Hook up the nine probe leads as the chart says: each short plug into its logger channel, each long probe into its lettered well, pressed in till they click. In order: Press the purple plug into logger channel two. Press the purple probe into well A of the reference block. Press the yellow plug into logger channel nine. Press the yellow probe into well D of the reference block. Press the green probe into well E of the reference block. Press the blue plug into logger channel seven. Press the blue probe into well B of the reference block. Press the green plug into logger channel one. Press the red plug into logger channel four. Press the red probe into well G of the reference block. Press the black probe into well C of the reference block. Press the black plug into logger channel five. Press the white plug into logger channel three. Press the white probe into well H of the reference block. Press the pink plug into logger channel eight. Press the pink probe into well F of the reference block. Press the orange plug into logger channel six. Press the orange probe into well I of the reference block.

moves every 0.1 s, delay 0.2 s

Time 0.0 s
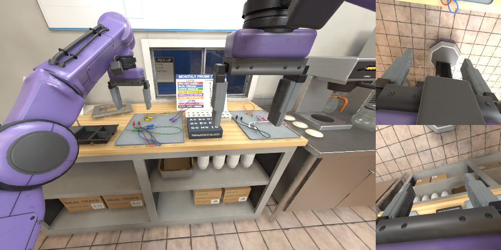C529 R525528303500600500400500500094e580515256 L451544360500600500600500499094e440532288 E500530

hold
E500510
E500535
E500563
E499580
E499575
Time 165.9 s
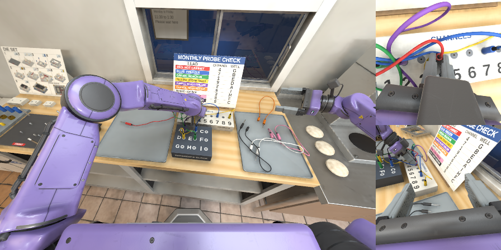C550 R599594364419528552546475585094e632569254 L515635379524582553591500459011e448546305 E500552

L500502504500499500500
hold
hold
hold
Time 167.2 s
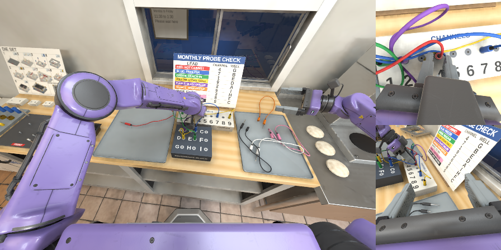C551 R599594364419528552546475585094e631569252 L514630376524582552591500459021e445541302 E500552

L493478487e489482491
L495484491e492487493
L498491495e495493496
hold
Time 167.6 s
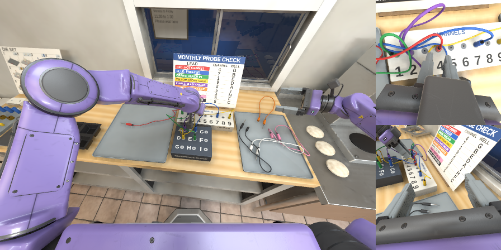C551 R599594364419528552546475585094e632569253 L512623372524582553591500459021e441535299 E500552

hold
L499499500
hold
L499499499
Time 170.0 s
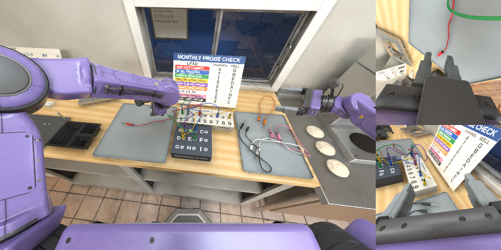C551 R599594364419528552546475585094e631569253 L449617364446577533501540408027e428531295 E500552

L454529501479514527500e506524516
L462525501481511524500e508524515
L474518501486508518500
L484512500491505512500
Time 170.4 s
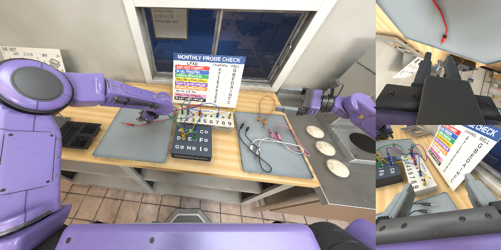C551 R599594364419528552546475585094e632569253 L432627364427563526475511404027e430539301 E500552

L493506500
L497503500498501502500
hold
L500500500
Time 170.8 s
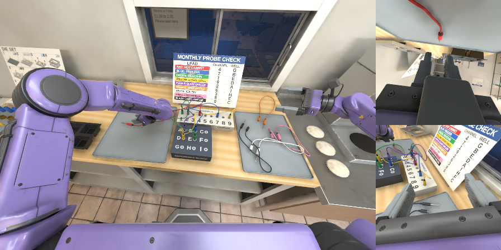C551 R599594364419528552546475585094e631569253 L428630364422558524470501404027e431542303 E500552

hold
L499500500
L491504502500499500500
L481509505500497500500
L472517509500496500500
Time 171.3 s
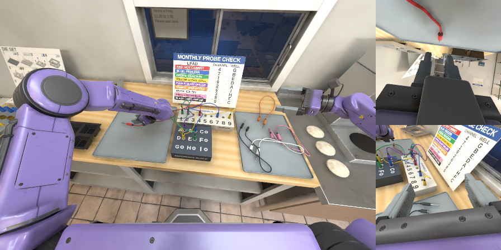C551 R599594364419528552546475585094e631569253 L427631365422558524471500404027e431543303 E500552

L467523510500495500500e487521507
L471526509500496500500
L478524506
L487520504501499500500
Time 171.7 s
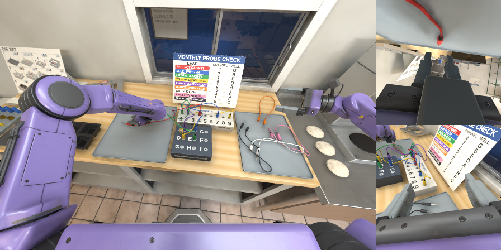C551 R599594364419528552546475585094e632569253 L417638368421558519476500403027e427549305 E500552

L494516502
L498512501
L499508500500500500500
hold
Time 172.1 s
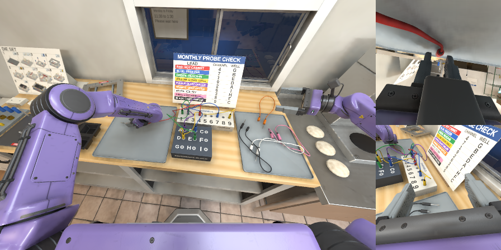C551 R599594364419528552546475585094e631569253 L413644369420557519477501403027e427554307 E500552

L500502500
hold
L500500500500500500473
hold
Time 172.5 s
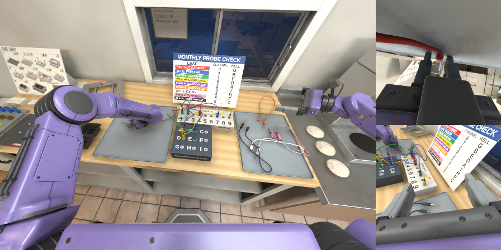C551 R599594364419528552546475585094e631569253 L413645369420557519477500403027e427555307 E500552

hold
hold
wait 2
L500496500
L500491499501500499500
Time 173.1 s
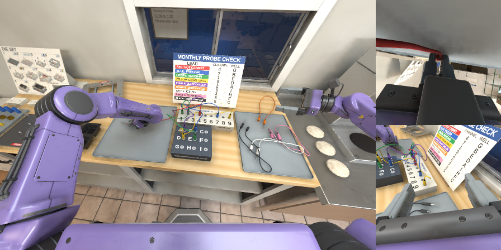C551 R599594364419528552546475585094e631569253 L413645369420557519477500403012e427555307 E500552

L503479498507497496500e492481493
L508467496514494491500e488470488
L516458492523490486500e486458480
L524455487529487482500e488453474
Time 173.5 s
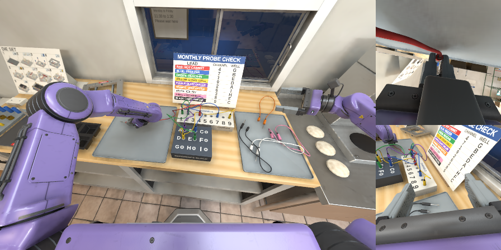C551 R599594364419528552546475585094e631569253 L415639368422559521480509402012e425549304 E500552

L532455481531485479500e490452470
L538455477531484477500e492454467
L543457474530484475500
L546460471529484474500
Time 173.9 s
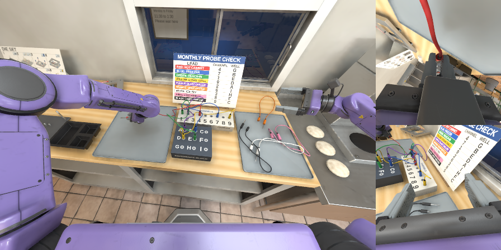C551 R599594364419528551546475585094e631569253 L427621362435568535506550414013e421532295 E500552

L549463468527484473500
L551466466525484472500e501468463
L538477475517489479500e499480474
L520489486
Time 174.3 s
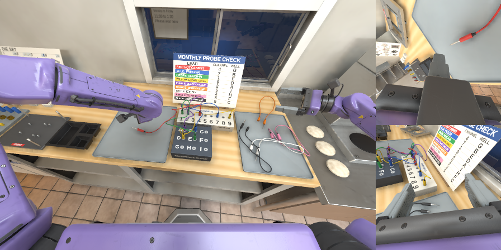C551 R599594364419528551546475585094e631569253 L444608351451573548541568439000e421518281 E500552

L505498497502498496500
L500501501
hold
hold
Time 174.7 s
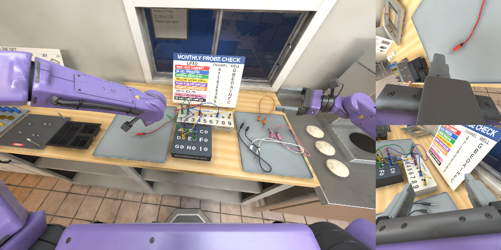C551 R599594364419528552546475585094e632569253 L447606349454574550547568443000e421516278 E500552

L500499499500500500527
L500498499498500503500
L500498500494501506500
L502504501487502511500
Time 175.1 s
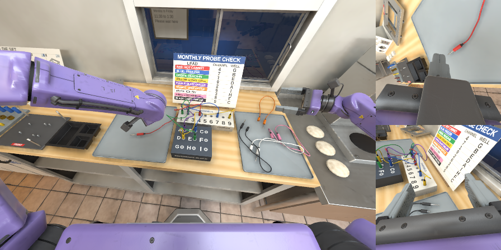C551 R599594364419528552546475585094e631569253 L447606349454574549546568443027e421516278 E500552

L504511501480503515500
L506518502475504518500
L507522503473506519500e531525532
L507524504472507518500e529530533
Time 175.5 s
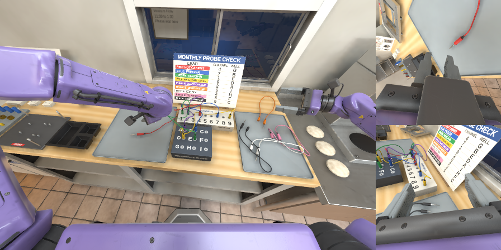C551 R599594364419528552546475585094e632569253 L448609349443574535533560428027e429519284 E500552

L507525504471509517500e528533531
L505523504470509517500e529535528
L504522503470510516500e527537525
L501520503472510515500
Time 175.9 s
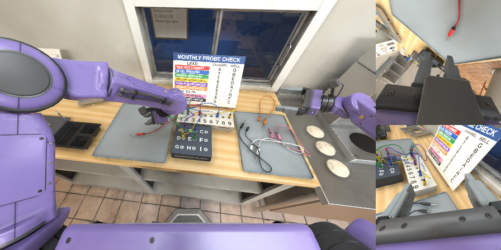C551 R599594364419528552546475585094e632569253 L451618350429569515514535408027e440530296 E500552

L498518502475509512500
L495514501482506509500
L495511500488504506500
L496506499
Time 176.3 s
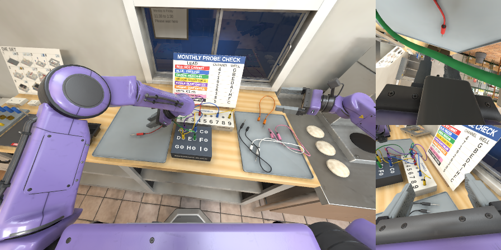C551 R599594364419528552546475585094e631569253 L450624351420560503501505400027e446541302 E500552

hold
L499500500
hold
hold
L488502501500499500500
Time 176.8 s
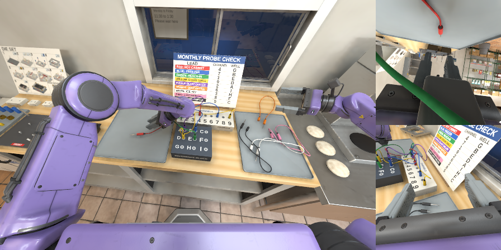C551 R599594364419528552546475585094e631569253 L449626351418557501499500400027e447543303 E500552

L476506501500496500500
L463518501500493500500e478510507
L459530501500491500500
L466538501500493500500
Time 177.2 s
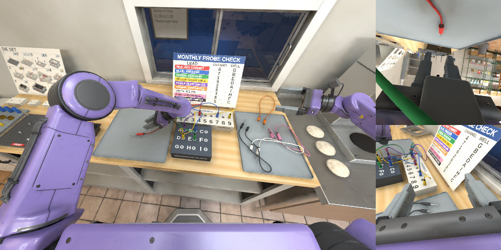C551 R599594364419528552546475585094e631569253 L442628352418557498503500400027e443544304 E500552

L479537501500496500500
L491531500500498500500
L498523500
L500516500
